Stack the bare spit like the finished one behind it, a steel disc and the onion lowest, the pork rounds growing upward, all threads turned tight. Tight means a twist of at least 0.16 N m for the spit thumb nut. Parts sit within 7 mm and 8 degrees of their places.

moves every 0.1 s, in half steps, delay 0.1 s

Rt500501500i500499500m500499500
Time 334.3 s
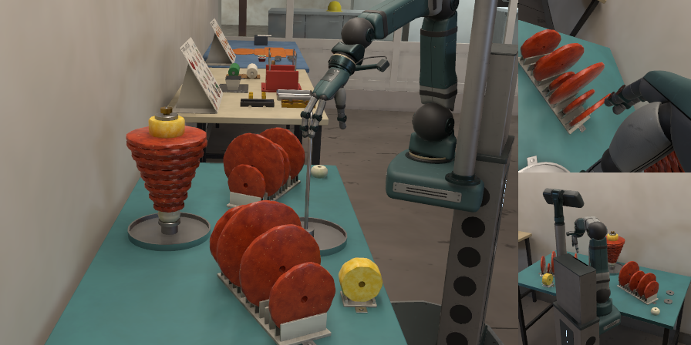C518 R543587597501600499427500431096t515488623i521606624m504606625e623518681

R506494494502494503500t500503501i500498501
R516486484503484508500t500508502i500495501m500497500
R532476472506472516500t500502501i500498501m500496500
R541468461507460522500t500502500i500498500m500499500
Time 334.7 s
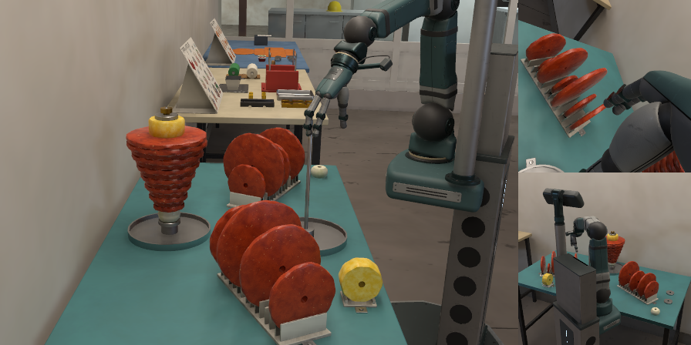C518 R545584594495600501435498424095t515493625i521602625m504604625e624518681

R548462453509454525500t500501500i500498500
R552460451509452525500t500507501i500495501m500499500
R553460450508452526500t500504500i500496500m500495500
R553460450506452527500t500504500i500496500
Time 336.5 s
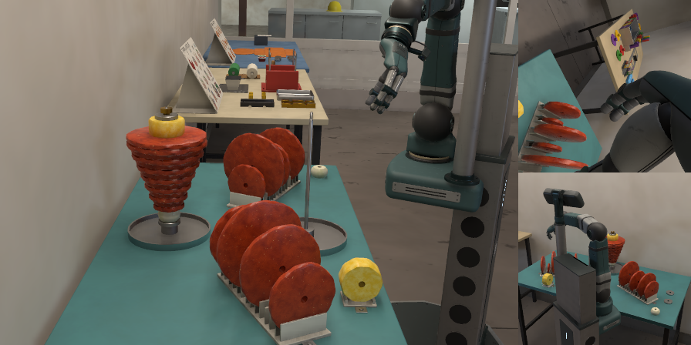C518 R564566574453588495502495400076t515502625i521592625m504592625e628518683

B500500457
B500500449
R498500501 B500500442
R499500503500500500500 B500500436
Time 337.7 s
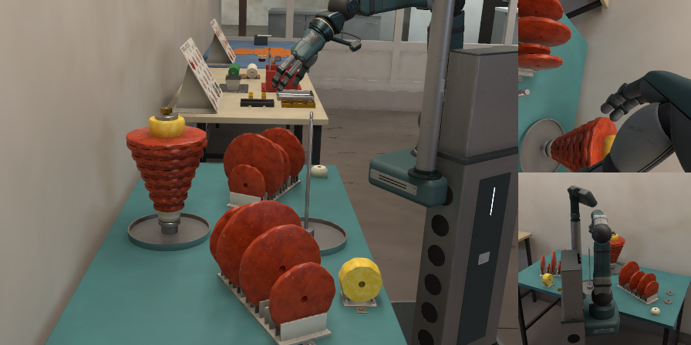C518 R520567633457588520449495414076t515502625i521592625m504592625e631518691

B500500412
B500500415
B500500418
B500500422
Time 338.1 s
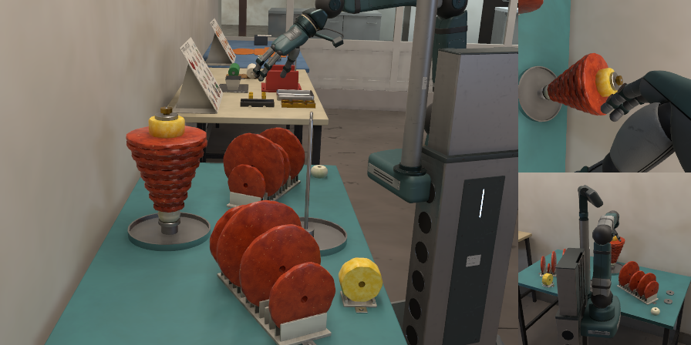C518 R512567665464588530429495429076t515502625i521592625m504592625e634518694

B500500425
B500500430
B500500437
B500500444
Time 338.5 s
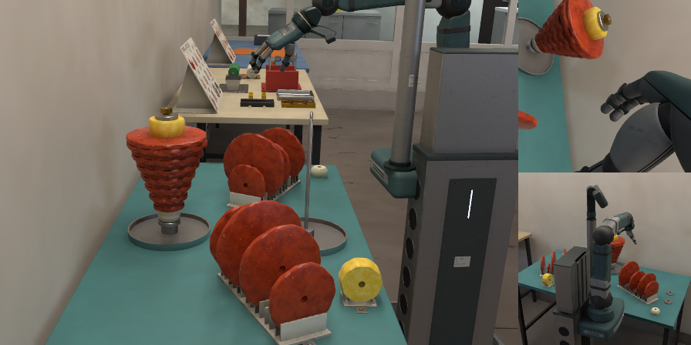C518 R511567697472588538415495448076t515502625i521592625m504592625e638518696

R500498500 B500500451
B500500459
B500500467
R502500499 B500500475
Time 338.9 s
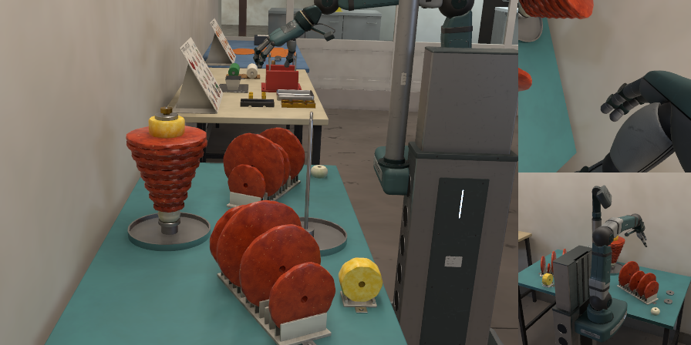C518 R514566713477588541409495459076t515502625i521592625m504592625e640518697

B500500484
R501500497
R499500498 B506500501
B518500505
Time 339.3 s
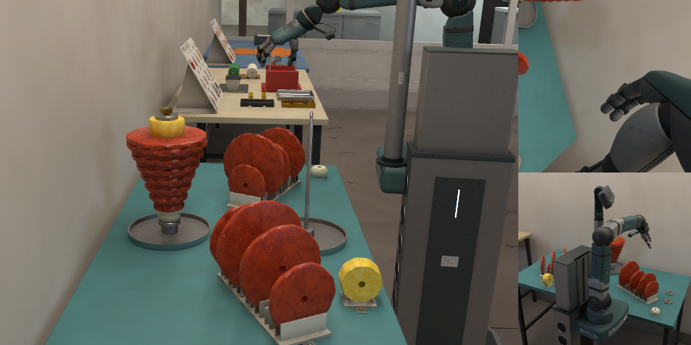C518 R516566719479588542407495463076t515502625i521592625m504592625e640518697

B533500510
B546501513
B556501517
B563501517
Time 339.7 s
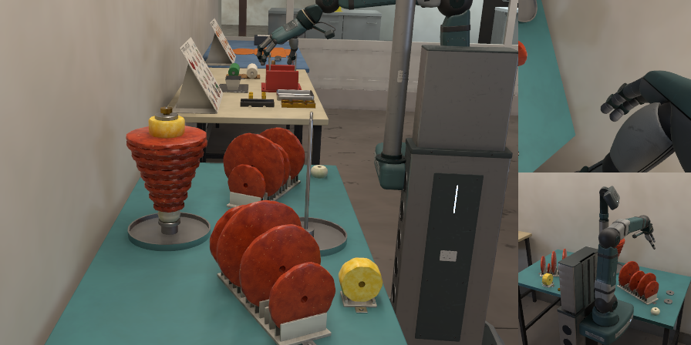C518 R516566729478588542408495461076t515502625i521592625m504592625e641518714

B565501517
B564501518
B559501517
B550501514
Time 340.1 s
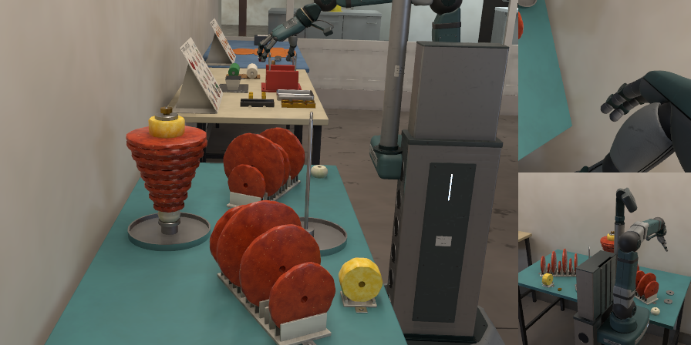C518 R516566749475588540410495456076t515502625i521592625m504592625e642518740

B539500510
B526500506
hold
hold
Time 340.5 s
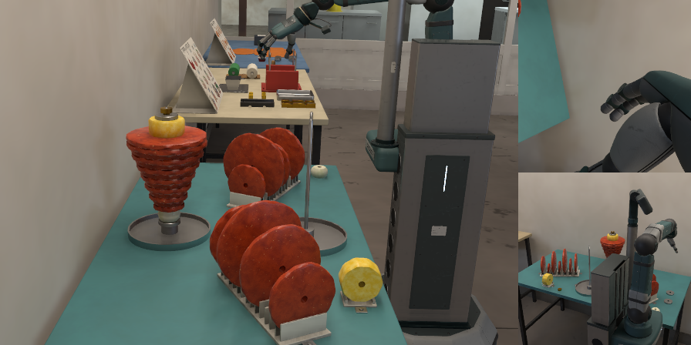C518 R516566760475588539411495454076t515502625i521592625m504592625e642518751

hold
hold
hold
hold
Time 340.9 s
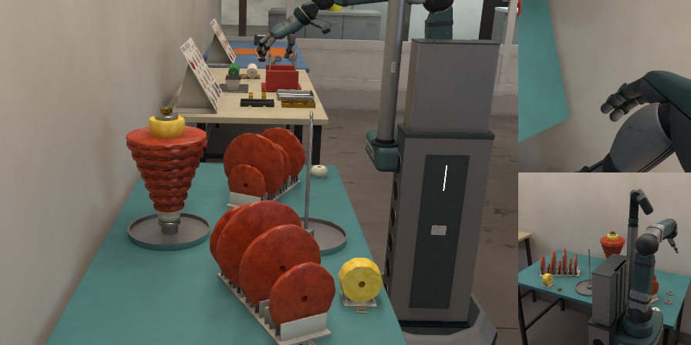C518 R516566760474588540412495454076t515502625i521592625m504592625e642518751

hold
hold
R500524500
R500552500
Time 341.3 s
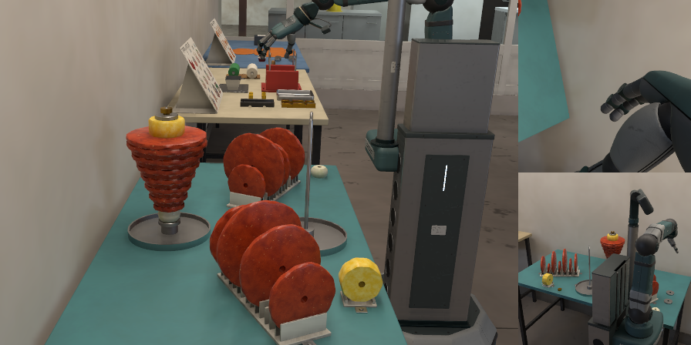C518 R516566760474588540412495454076t515502625i521592625m504592625e642518751

R500584500
R499604498
R501618497
R501620497
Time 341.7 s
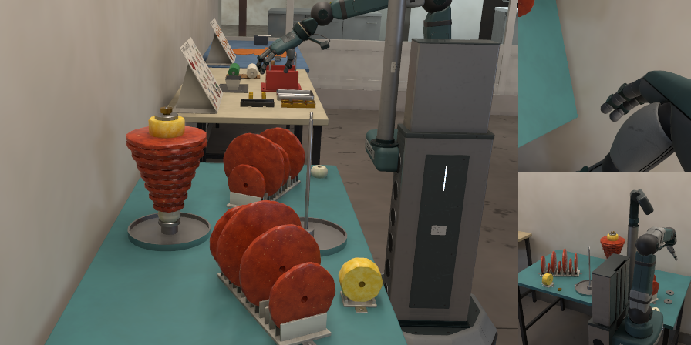C518 R516582760474588540412495454076t515502625i521592625m504592625e640518751

R501622497
R501622497
R499622496500498500500
R499620496
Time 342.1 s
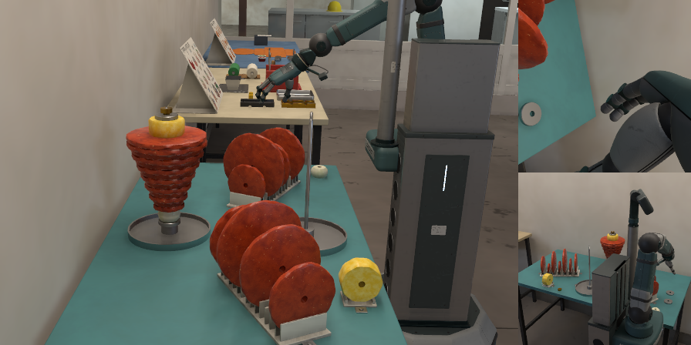C518 R516606760474588539412495454076t515502625i521592625m504592625e632519752

R499620498
R499620498
R499618498
R501612497
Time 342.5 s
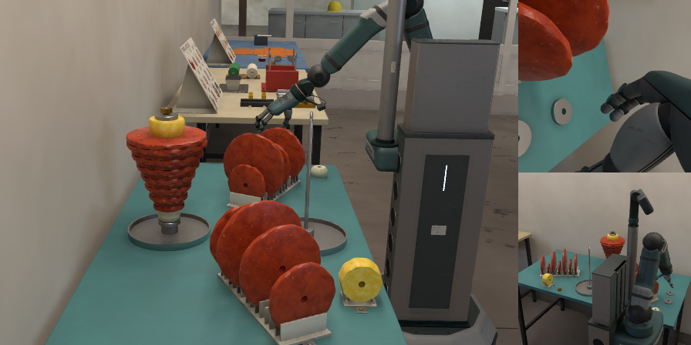C518 R515631759474588539412495453076t515502625i521592625m504592625e617524752

R501588497
R501562497
R502532499
hold
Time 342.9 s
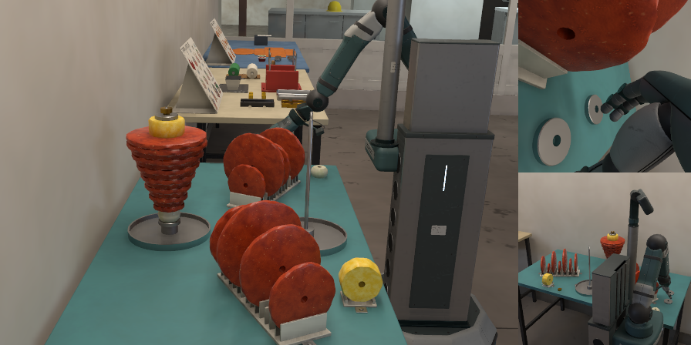C518 R515651759474588539412495453076t515502625i521592625m504592625e602531753

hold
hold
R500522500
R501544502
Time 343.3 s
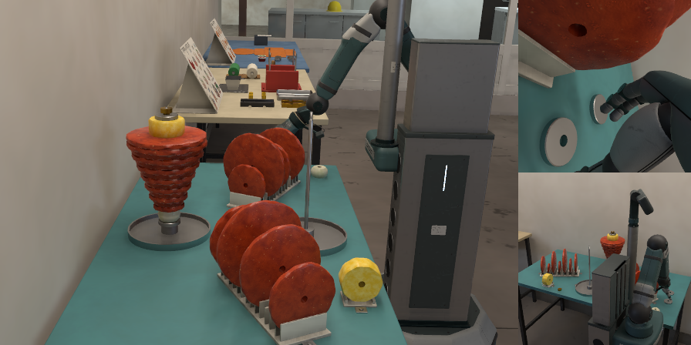C518 R515652759474588539412495453076t515502625i521592625m504592625e602531753

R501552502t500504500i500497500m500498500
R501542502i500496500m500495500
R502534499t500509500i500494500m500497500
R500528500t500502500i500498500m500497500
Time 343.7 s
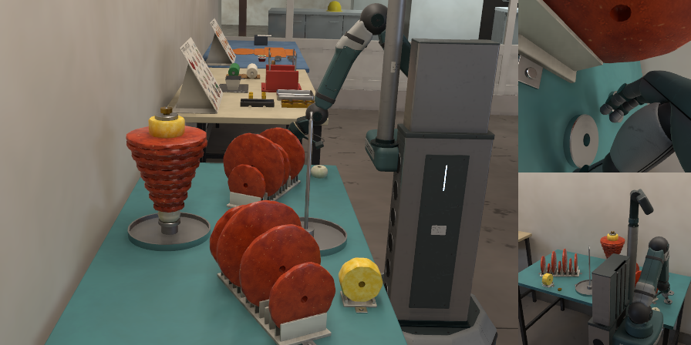C518 R516661759474588539412495453070t515505625i521589625m504590625e595536753

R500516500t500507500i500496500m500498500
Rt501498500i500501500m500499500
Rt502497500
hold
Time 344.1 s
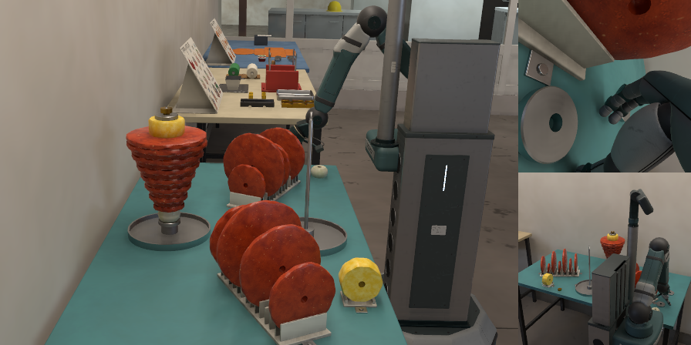C518 R516663759474588540412496453064t513508624i521587625m504588625e592538753

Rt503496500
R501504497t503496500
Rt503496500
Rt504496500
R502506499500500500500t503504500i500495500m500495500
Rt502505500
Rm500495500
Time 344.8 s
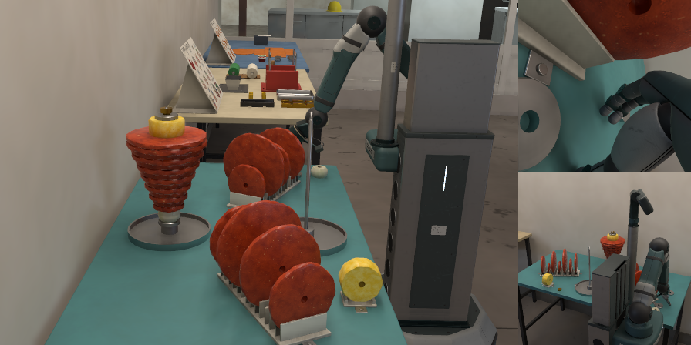C518 R516664759474588540412496453066t513507624i521588625m504587625e592538753

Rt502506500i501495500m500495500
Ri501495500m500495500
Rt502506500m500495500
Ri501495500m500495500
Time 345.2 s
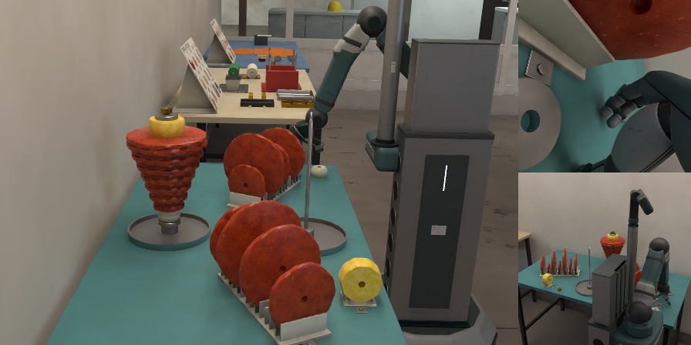C518 R516664759474588540412495453058t513510624i520585625m504580625e592538753

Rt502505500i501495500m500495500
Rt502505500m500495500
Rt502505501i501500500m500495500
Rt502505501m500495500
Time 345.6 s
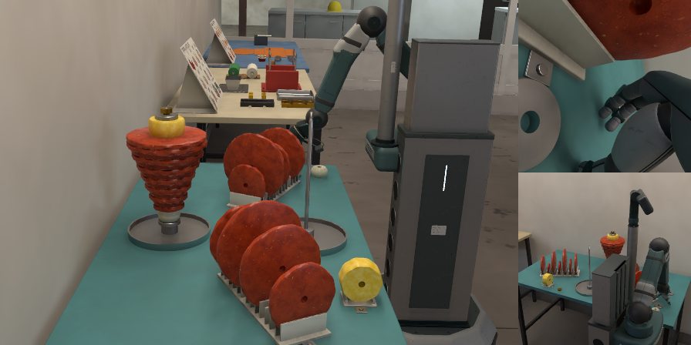C518 R515664759474588540412495453051t513513624i521583625m504574625e592538753

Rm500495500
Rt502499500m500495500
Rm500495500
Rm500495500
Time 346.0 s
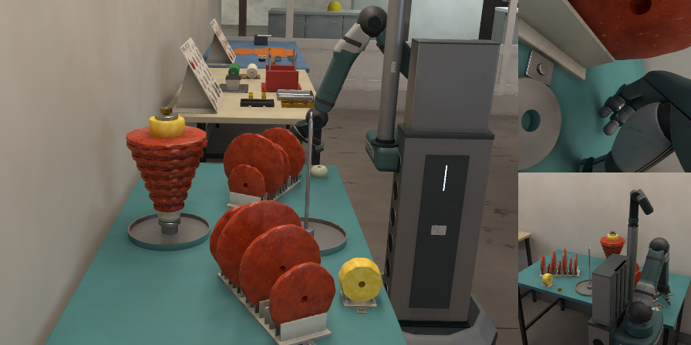C518 R516663759474588540412495453046t513516625i521584625m504568625e592538753

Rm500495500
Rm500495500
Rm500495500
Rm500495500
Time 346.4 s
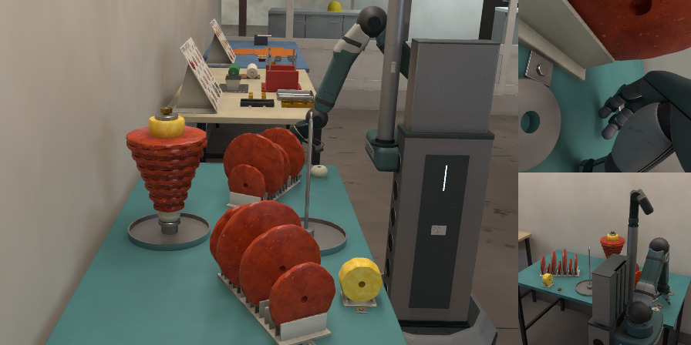C518 R516664759474588540412495453043t513514624i521583625m504562625e592538753

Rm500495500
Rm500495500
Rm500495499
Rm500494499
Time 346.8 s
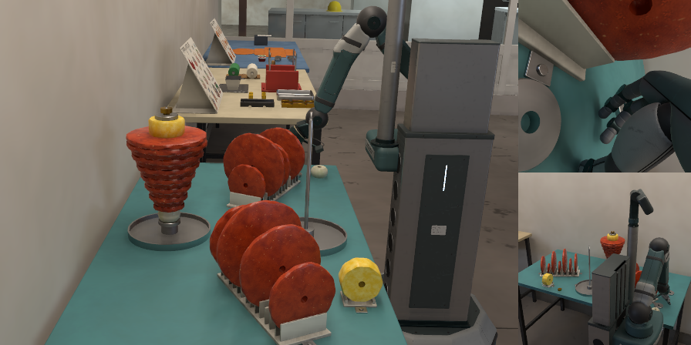C518 R516664759474588540412495453040t513514624i521583625m504556626e592538753

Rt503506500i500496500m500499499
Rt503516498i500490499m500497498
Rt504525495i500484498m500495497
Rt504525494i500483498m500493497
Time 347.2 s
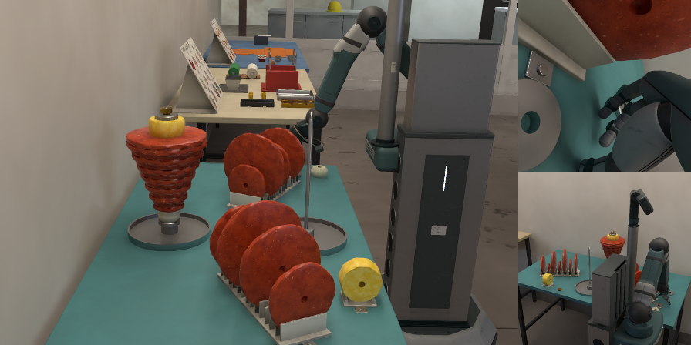C518 R516664759474588540412495453034t513518624i520581625m504552624e592538753

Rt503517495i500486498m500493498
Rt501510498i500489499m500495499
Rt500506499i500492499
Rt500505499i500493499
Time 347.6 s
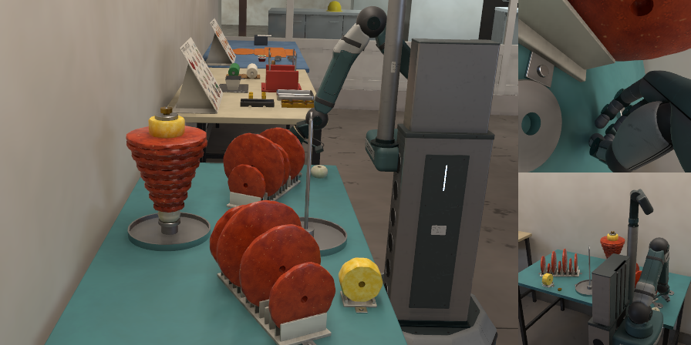C518 R515664759474588539412495453000t517542619i520565623m504545622e592538753

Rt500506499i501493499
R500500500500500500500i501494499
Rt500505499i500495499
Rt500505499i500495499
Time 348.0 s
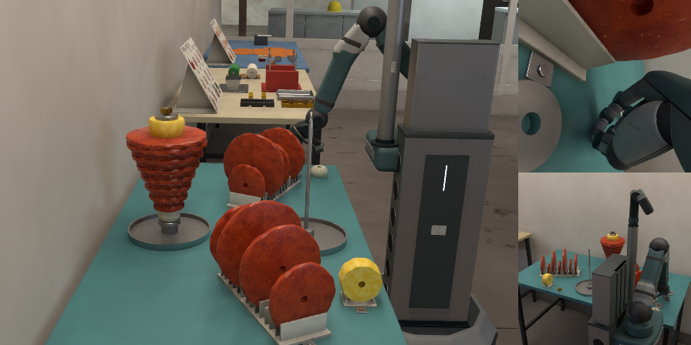C518 R515664759474588539412495453000t517547619i521559622m504544622e592538753

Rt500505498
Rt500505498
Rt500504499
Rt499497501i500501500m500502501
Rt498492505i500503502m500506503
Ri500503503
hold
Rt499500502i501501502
